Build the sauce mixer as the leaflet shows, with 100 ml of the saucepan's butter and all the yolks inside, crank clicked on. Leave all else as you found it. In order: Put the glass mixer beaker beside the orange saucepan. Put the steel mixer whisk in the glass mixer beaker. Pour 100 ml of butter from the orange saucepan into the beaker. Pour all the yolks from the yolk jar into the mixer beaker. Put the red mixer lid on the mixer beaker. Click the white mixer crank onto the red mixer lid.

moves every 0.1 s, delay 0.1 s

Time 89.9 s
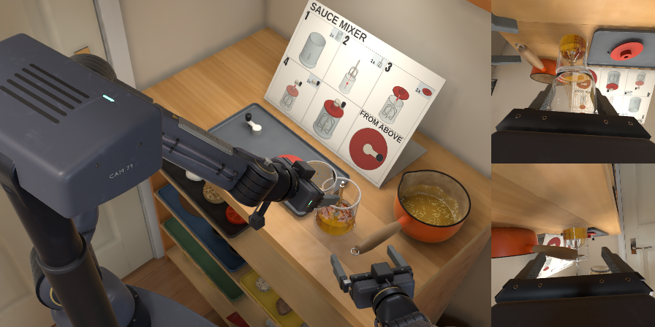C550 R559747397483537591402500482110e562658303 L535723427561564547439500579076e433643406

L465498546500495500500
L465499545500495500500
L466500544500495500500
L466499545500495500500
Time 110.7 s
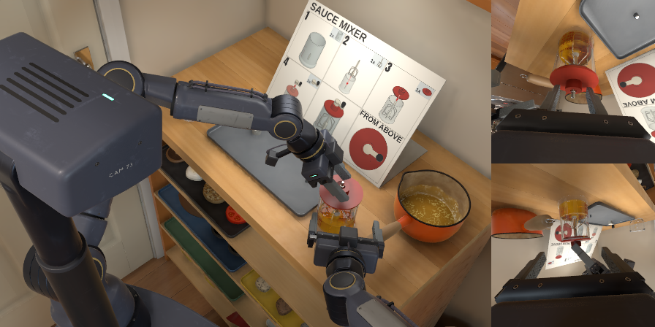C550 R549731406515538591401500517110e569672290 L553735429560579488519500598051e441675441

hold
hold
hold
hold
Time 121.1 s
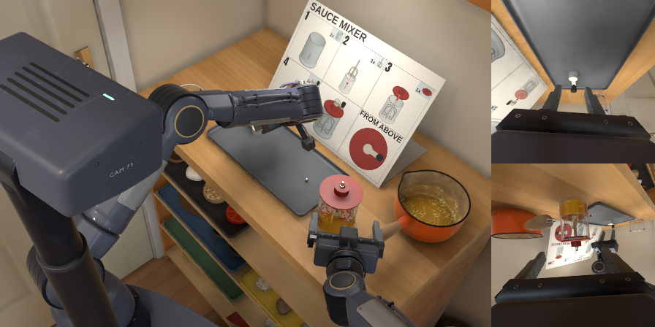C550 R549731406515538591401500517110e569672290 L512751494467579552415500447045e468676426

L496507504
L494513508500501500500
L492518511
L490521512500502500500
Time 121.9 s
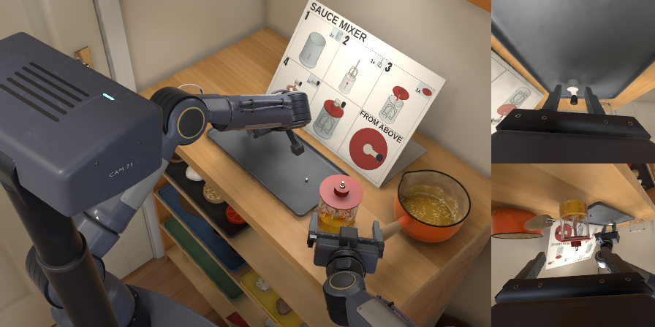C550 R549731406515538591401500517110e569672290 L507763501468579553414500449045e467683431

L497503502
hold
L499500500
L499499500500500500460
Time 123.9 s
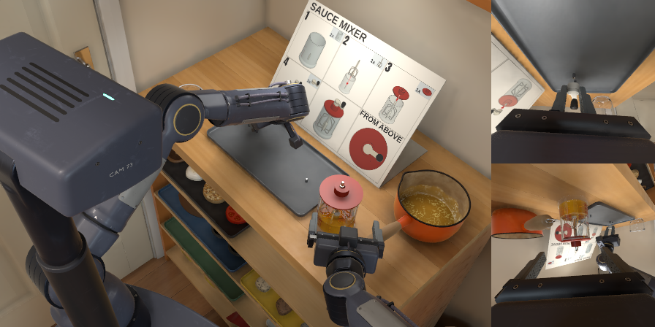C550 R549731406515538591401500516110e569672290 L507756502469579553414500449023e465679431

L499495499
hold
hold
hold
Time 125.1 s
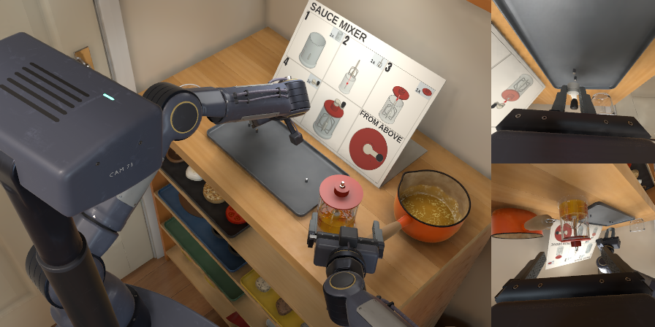C550 R549731406515538591401500517110e569672290 L507754502468579553414500449023e465679431

hold
hold
hold
hold
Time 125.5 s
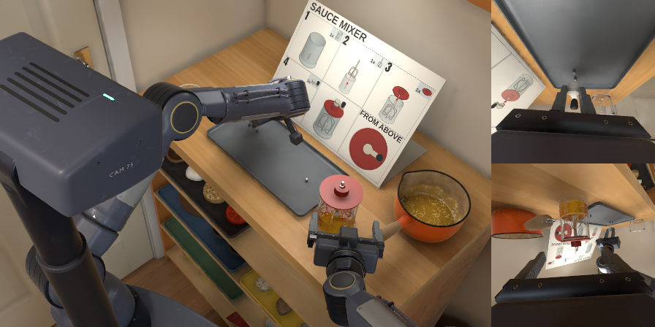C550 R549731406515538591401500517110e569672290 L507754502468579553414500449023e465679431

hold
hold
hold
hold
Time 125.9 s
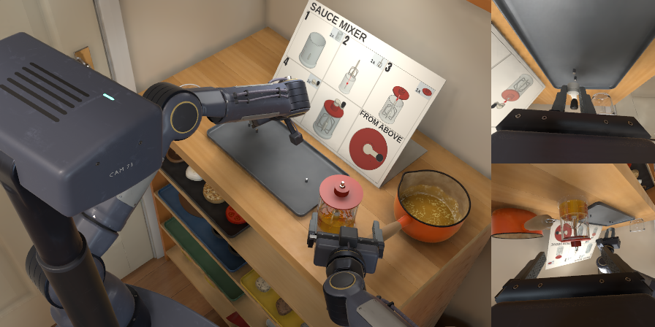C550 R549731406515538591401500517110e569672290 L507754502468579553414500449023e465679431

hold
hold
hold
hold
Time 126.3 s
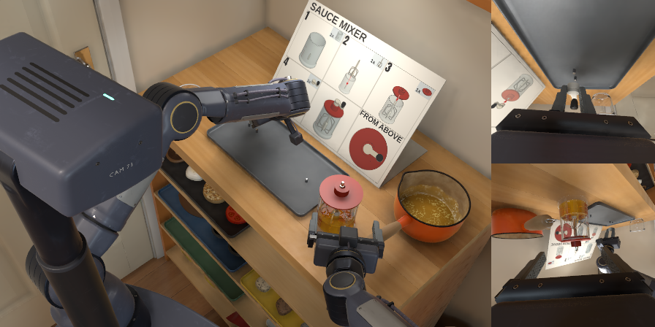C550 R549731406515538591401500517110e569672290 L507754502468579553414500449023e465679431

hold
hold
hold
hold
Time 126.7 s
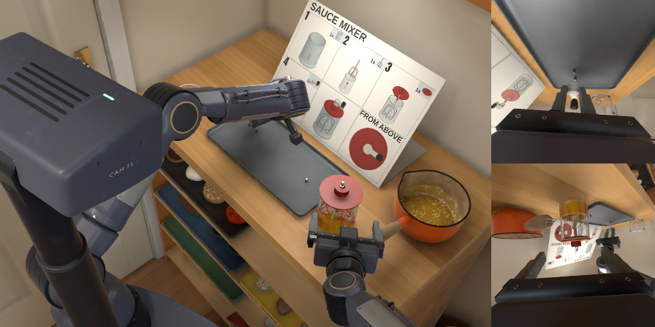C550 R549731406515538591401500517110e569672290 L507754502468579553414500449023e465679431

hold
hold
hold
hold
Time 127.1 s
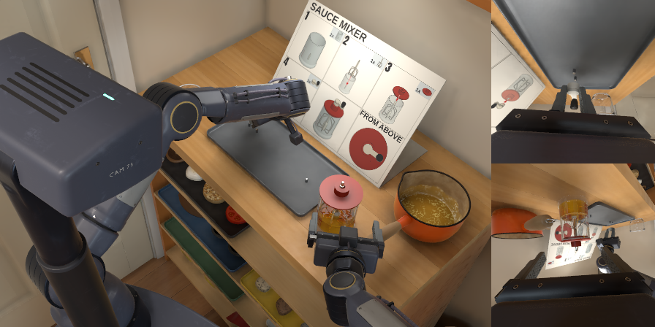C550 R549731406515538591401500517110e569672290 L507754502468579553414500449023e465679431

hold
hold
hold
hold
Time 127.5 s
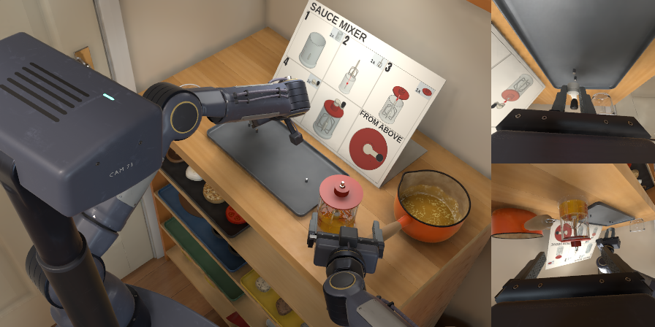C550 R549731406515538591401500517110e569672290 L507754502468579553414500449023e465679431

hold
hold
hold
hold
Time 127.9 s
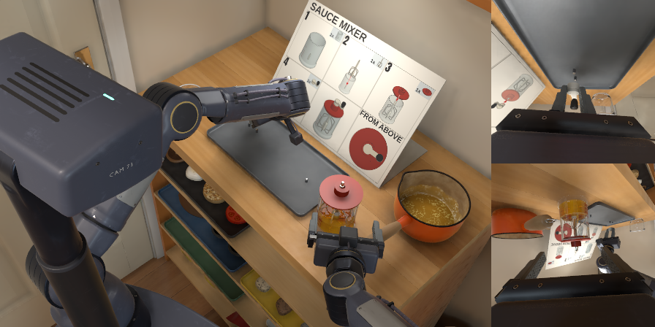C550 R549731406515538591401500517110e569672290 L507754502468579553414500449023e465679431

L501497496500503500500
L504494492500507500500
L508490487500511500500
L511487481500515500500
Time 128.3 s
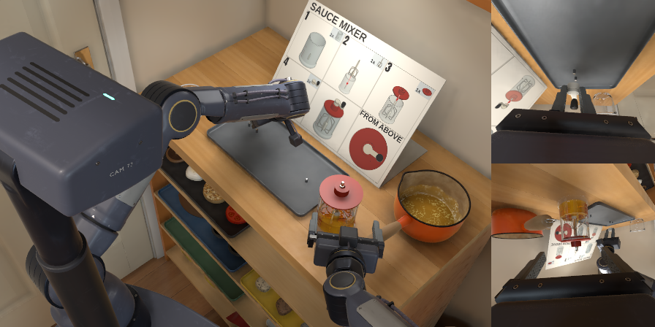C550 R549731406515538591401500517110e569672290 L508753500472579555411500455023e463675429

L515484475500520500500
L516483472500523500500
L518483469500524500500
L518485469499523500500
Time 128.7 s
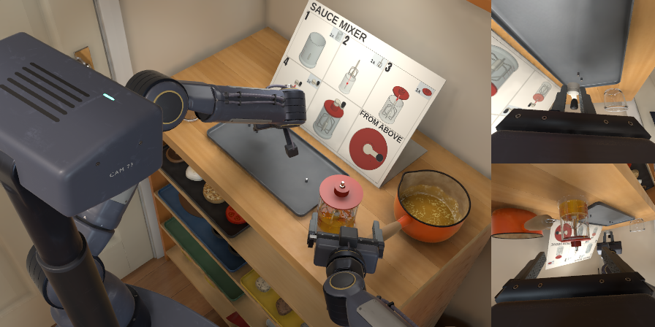C550 R549731406515538591401500516110e569672290 L515747490490578561401500484023e457663424

L519486469499524500500
L519486469500524500500
L519486468500524499500
L519485468499524499500e483490497
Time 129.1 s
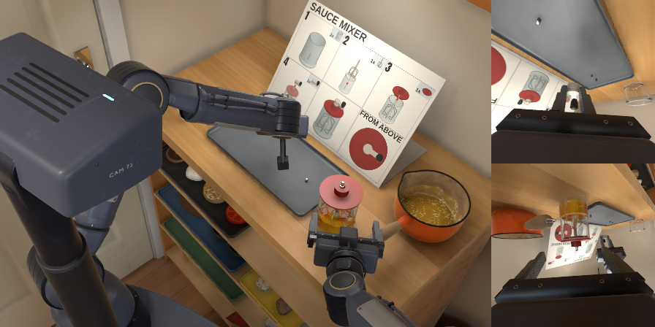C550 R549731406515538591401500516110e569672290 L524741476512579561402500519023e450656419

L518485469499523500500e484493500
L518486469500523500500
L518486468500524500500
L518486468500524500500
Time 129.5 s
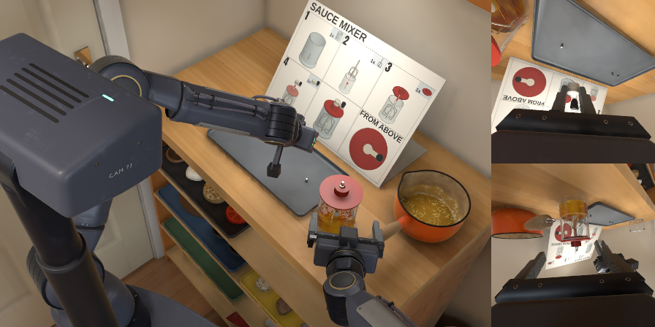C550 R549731406515538591401500516110e569672290 L533735462532579553415500552023e444653419

L518486469500524500500
L519486468500524499500
L519486468499524499500
L518486468499524500500
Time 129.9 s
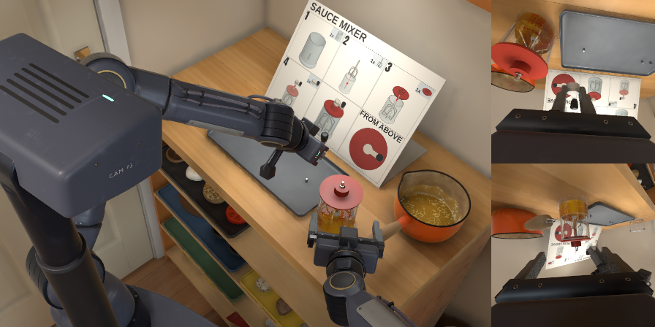C550 R549731406515538591401500516110e569672290 L541729449549579538439500579023e440653420

L517486469500523500500
L516487470500523500500
L515490473500521500500
L512494479500516499500
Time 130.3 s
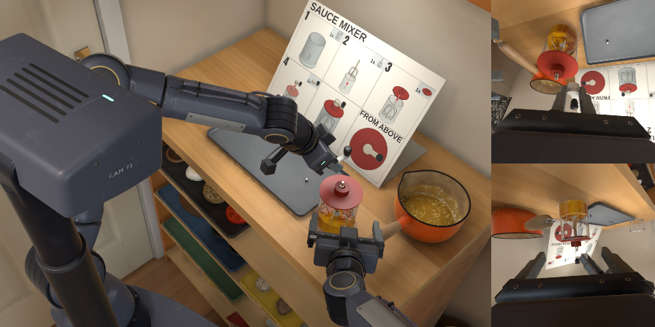C550 R549731406515538591401500517110e569672290 L549723435558579518470500595023e440656425

L507499485500511499500
L503503491500506500500
L501506495500503500500e503506506
L500505498e502505505
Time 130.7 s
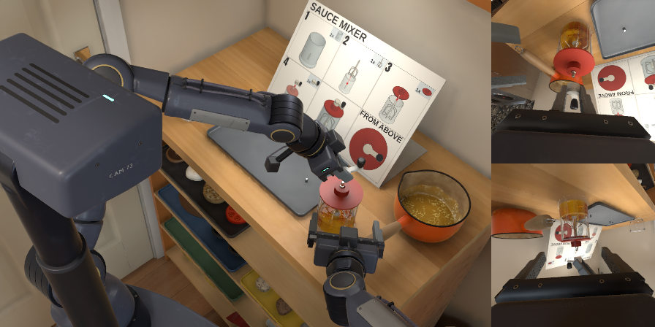C550 R549731406515538591401500517110e569672290 L553724430561579510483500599023e441659428

L498503500
hold
hold
L499499500
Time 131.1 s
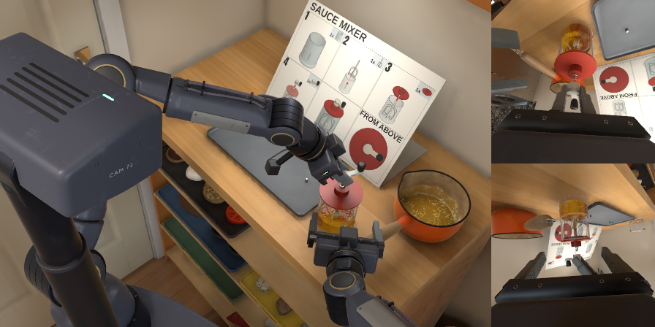C550 R549731406515538591401500517110e569672290 L552725430561579510484500599023e441659428

hold
hold
hold
hold
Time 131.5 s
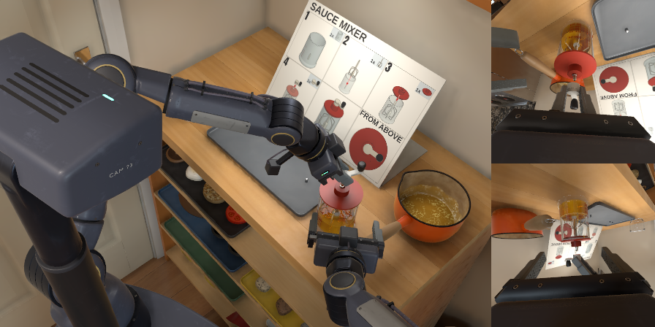C550 R549731406515538591401500517110e569672290 L553725430561579510484500599023e441659428

hold
hold
hold
hold
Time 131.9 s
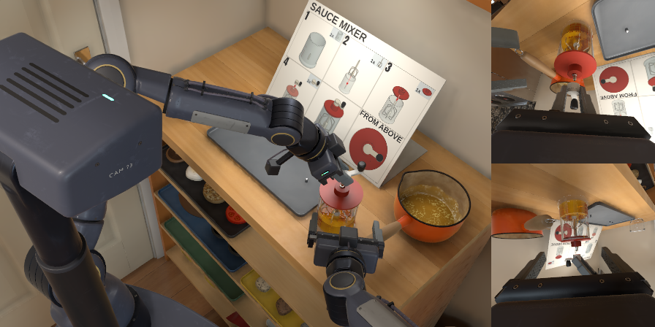C550 R549731406515538591401500517110e569672290 L553725430561579510484500599023e441659428

hold
hold
hold
hold
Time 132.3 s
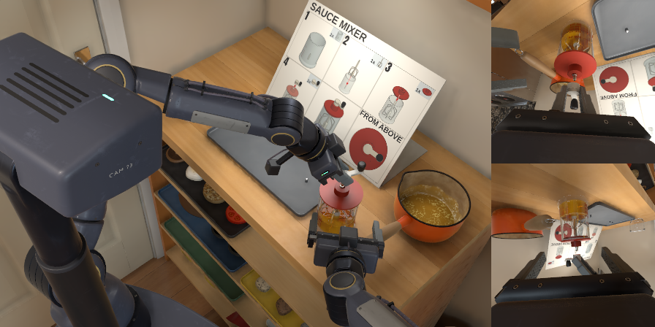C550 R549731406515538591401500517110e569672290 L553725430561579510484500599023e441659428

hold
hold
hold
hold
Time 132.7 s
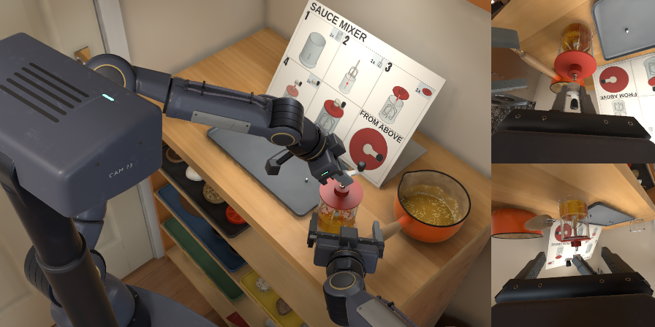C550 R549731406515538591401500517110e569672290 L553725430561579510484500599023e441659428

hold
hold
hold
hold
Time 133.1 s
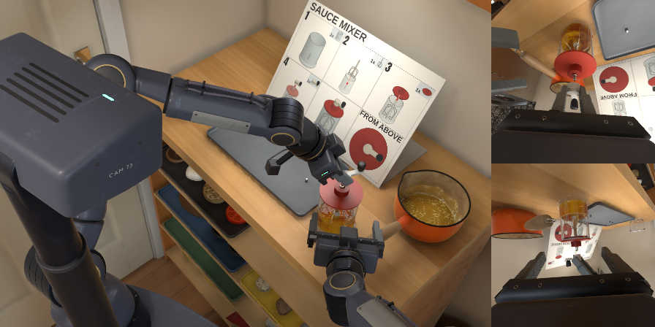C550 R549731406515538591401500517110e569672290 L553725430561579510484500599023e441659428

hold
hold
hold
hold
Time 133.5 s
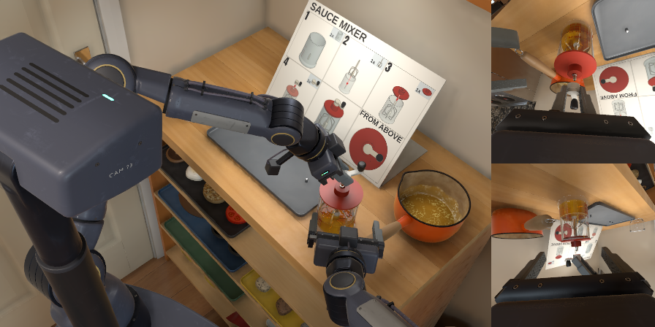C550 R549731406515538591401500517110e569672290 L553725430561579510484500599023e441659428

hold
hold
hold
hold
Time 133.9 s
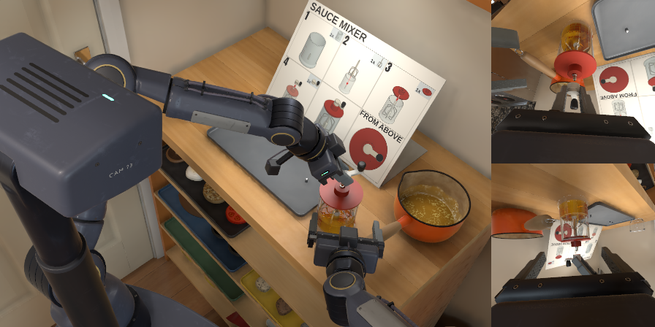C550 R549731406515538591401500517110e569672290 L553725430561579510484500599023e441659428

L498500500
L498502500
L499503500
L499504500
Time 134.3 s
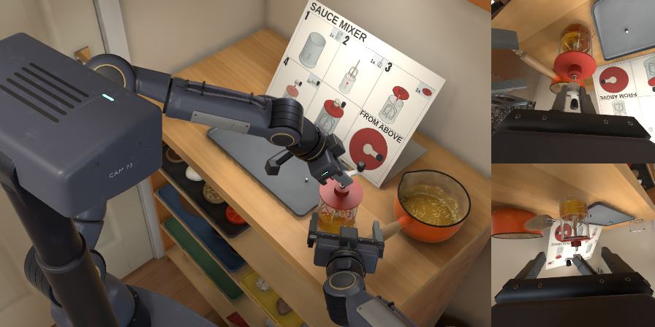C550 R549731406515538591401500517110e569672290 L552726430561579510484500599023e441660428

L499505500
L498505500
L498504499
L499502499
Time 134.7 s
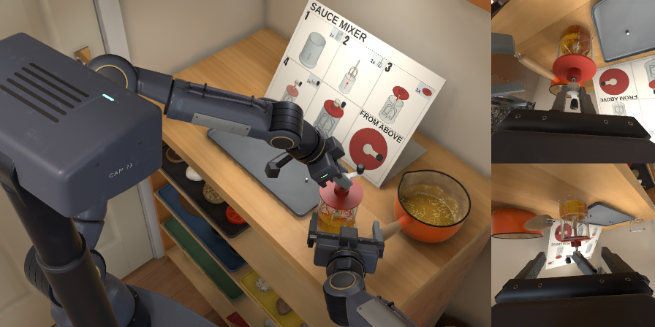C550 R549731406515538591401500517110e569672290 L552728430561579510484500599023e441660428

L499501499
hold
hold
hold
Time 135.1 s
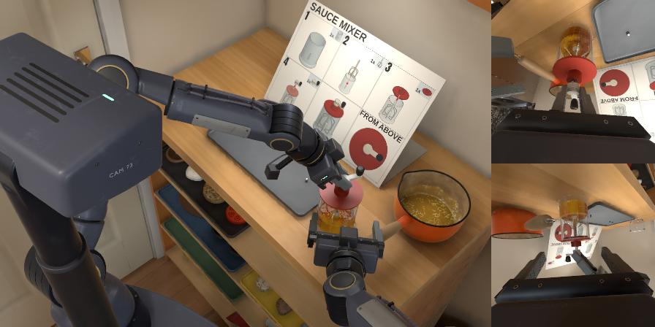C550 R549731406515538591401500517110e569672290 L552729430561579510484500599023e442660428

hold
L499500500
L499501500
L499502500
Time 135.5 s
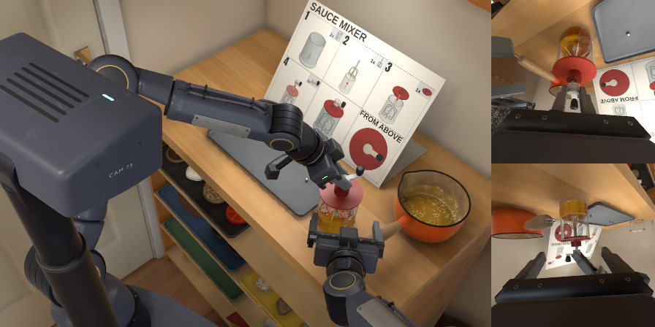C550 R549731406515538591401500517110e569672290 L553729430561579510484500599023e442660429

L498504499
L498505499
L498506500
L499508500
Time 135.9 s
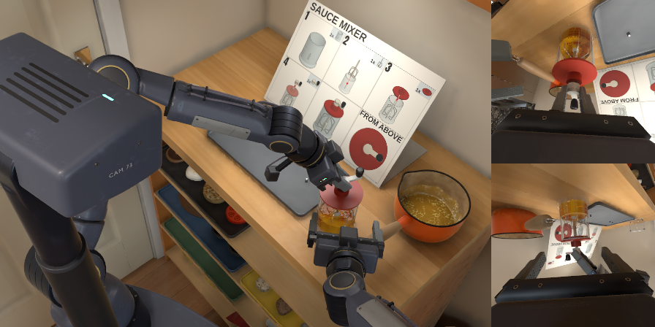C550 R549731406515538591401500517110e569672290 L553730430561578510484500599023e442660429

R499500500 L498510500
L498511500
hold
L498512500
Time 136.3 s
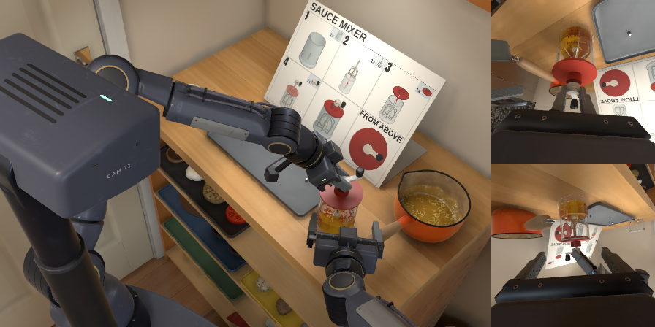C550 R549731406515538591401500517110e570672290 L553730430562577510484500599023e442660429

hold
hold
hold
L498509500
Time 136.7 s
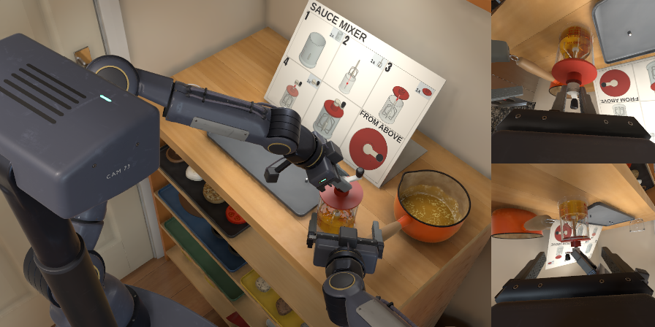C550 R549731406515538591401500517110e570672290 L553730430563577510484500599023e442660429

L498508500
L498505500
L498501499
L498498499
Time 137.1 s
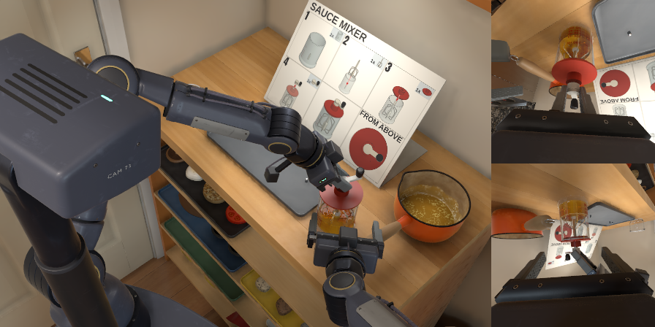C550 R549731406515538591401500517110e570672290 L553730430562578510484500599023e442660429

L498495499
L498494499
L498495499
hold
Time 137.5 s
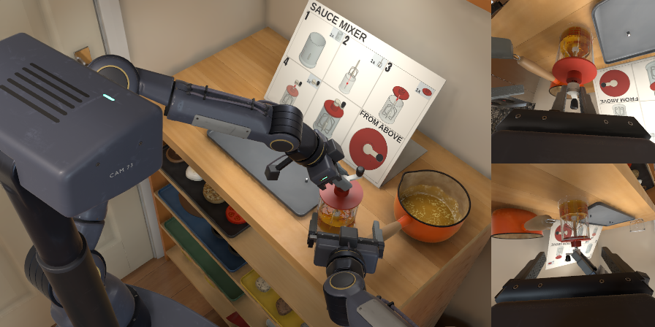C550 R549731406515538591401500517110e569672290 L553729430561579510484500599023e442660428

hold
hold
hold
hold
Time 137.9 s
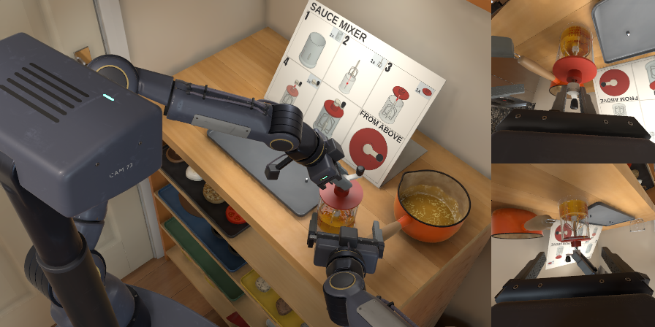C550 R549731406515538591401500517110e570672290 L553729430561579510484500599023e442660428

hold
L498500500
L498501500
L499502500
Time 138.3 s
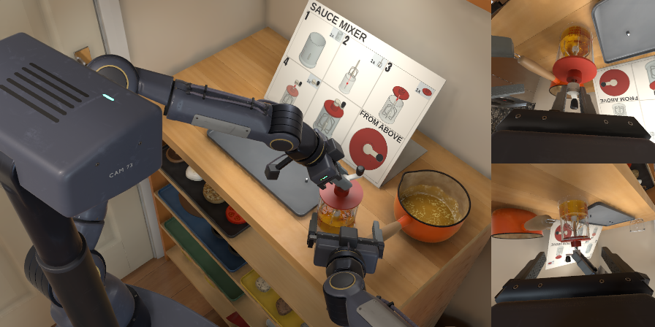C550 R549731406515538591401500517110e570672290 L552729430561579510484500599023e442660428

L499503500500500501500
hold
L498501499500500500522
hold
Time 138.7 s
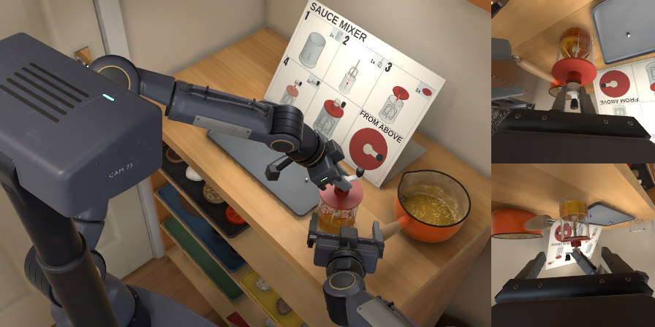C550 R549731406515538591401500517110e570672290 L553730430561579510484500599023e442660428

hold
hold
hold
hold
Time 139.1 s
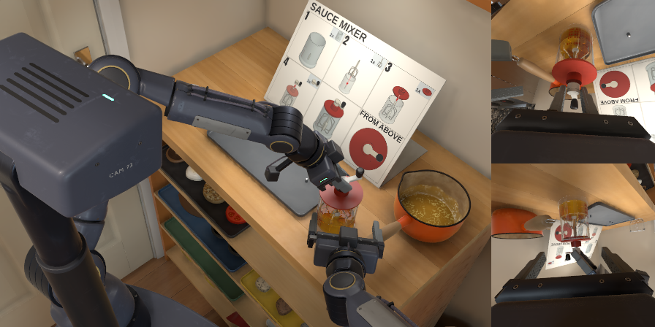C550 R549731406515538591401500517110e570672290 L552730430561579510484500599043e442660428

hold
hold
hold
hold
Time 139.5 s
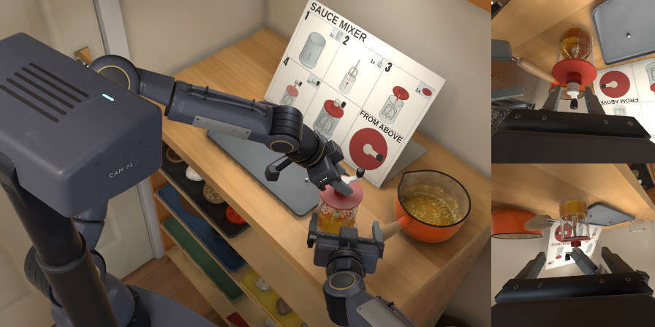C550 R549731406515538591401500517110e570672290 L552730430561579510484500599045e442660428

hold
hold
hold
hold
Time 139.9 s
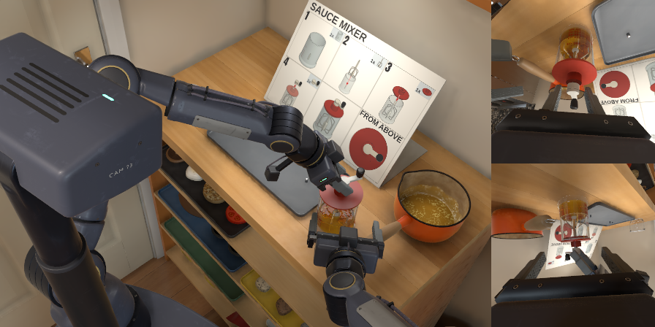C550 R549731406515538591401500517110e570672290 L552730430561579510484500599045e442660428

hold
hold
R498498498 L497496499
R498496497 L495491499
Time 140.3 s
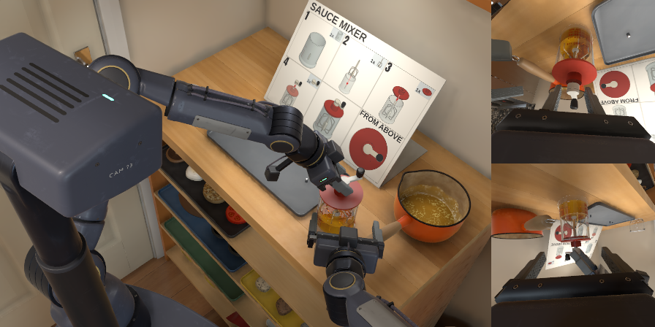C550 R549731406515538591401500517110e569672290 L552730430561579510484500599045e442660428

R498494495 L492484499
R498493493 L489478498
R497491491 L484475495
R497489490 L479475493
